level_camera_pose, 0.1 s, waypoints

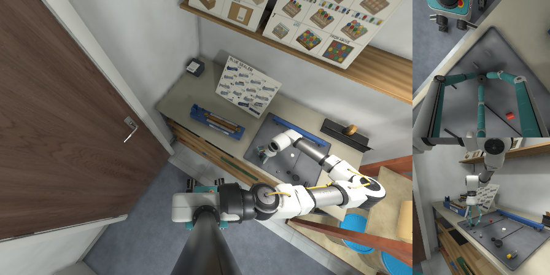R 383 1079 275, 0 100 0, 30 0 95, 32, tips 0 -22 200, 19 11 200, -19 11 200. Base. Camera 1105, -1 93 36, 100 1 0
R596770319500600500530500595032t500500500i500500500m500500500 B500500500

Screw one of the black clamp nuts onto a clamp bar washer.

R596772319500600499530500595032
